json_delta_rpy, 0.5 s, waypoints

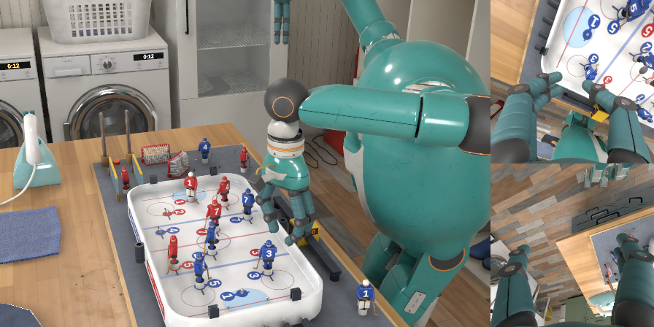R 310 -310 313, 1 0 -100, 0 100 0, 126, tips 0 -75 146, 12 74 147, -12 74 147. L 353 504 162, -2 3 -100, 68 -73 -3, 29, tips 0 24 145, 12 -23 146, -12 -23 146. Base. Camera 441 1407 718, -2 -90 -43, -100 2 1

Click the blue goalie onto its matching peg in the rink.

{"right": {"position": {"x": -0.3, "y": 0.0, "z": 0.4}, "rotation": {"roll": -0.1, "pitch": -0.5, "yaw": 0.0}}, "left": {"position": {"x": -126.2, "y": 30.4, "z": -16.3}, "rotation": {"roll": -0.1, "pitch": 0.9, "yaw": -33.6}, "thumb": {"thumb_x": 0.0, "thumb_y": -0.7, "thumb_z": -0.2}, "index": {"index_x": 0.0, "index_y": -0.1, "index_z": -0.1}, "middle": {"middle_x": 0.0, "middle_y": 0.1, "middle_z": -0.3}}, "base": {"forward": -0.3, "left": 0.0, "turn_left": 0.0}}
